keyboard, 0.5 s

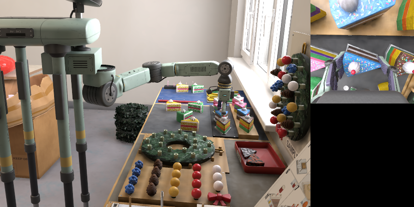R 336 513 1500, 0 100 0, -12 0 -99, 83. Base. Camera 553, 0 29 96, 100 -1 0

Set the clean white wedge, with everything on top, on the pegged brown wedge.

> e1 z15
